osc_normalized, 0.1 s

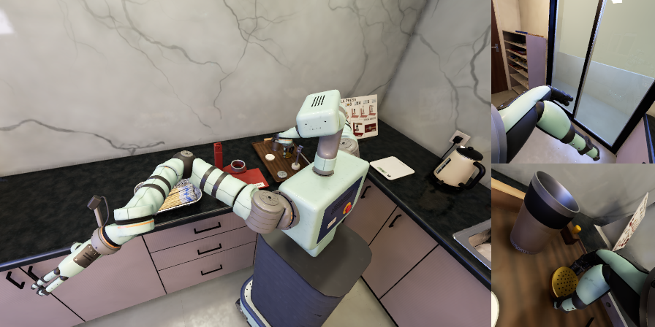R 468 -441 22, 0 0 -100, 14 -99 0, 54, tips 13 5 105, 18 72 106, 3 71 105. L 243 708 397, 67 47 -57, 58 -82 0, 81, tips 13 10 103, 18 -89 104, 3 -90 105. Base. Camera -205 583 918, 55 -53 -64, -67 -74 5

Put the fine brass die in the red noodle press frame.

[0.000, 0.000, 0.000, 0.000, 0.000, 0.000, 0.06, 0.000, 0.000, 0.000, 0.000, 0.000, 0.000, 0.000, 0.000, 0.000, 0.000, 0.000, 0.000, 0.000, 0.000, 0.000, -1.00, 0.000, 0.000, 0.000, 0.000, 0.000, 0.000, 0.000, 0.000, 0.000, 0.000, 0.000, 0.000]
